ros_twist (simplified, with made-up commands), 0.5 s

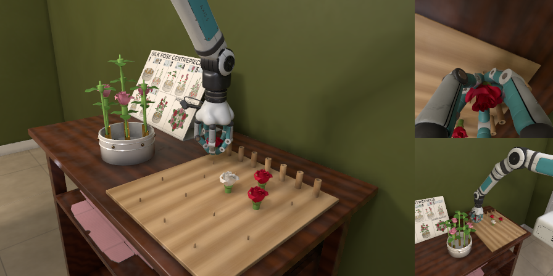R 697 117 58, 4 5 -100, 85 -53 1, 11, tips 0 -11 144, 13 -4 145, 10 13 141, -6 11 145, -10 -3 145. Base. Camera 135 -471 418, 63 69 -37, 75 -66 3

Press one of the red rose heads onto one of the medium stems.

twist: {linear: {x: -0.038, y: 0.092, z: 0.219}, angular: {x: -0.04, y: -0.03, z: 0.93}}
gripper: {position: 0.014}
thumb: {thumb_x: 0.000, thumb_y: 0.014, thumb_z: -0.012}
index: {index_x: -0.016, index_y: 0.004, index_z: -0.022}
middle: {middle_x: -0.009, middle_y: -0.016, middle_z: -0.014}
ring: {ring_x: 0.009, ring_y: -0.013, ring_z: -0.022}
little: {little_x: 0.016, little_y: 0.007, little_z: -0.022}
cmd_vel: {linear: {x: 0.000, y: 0.000}, angular: {z: 0.000}}
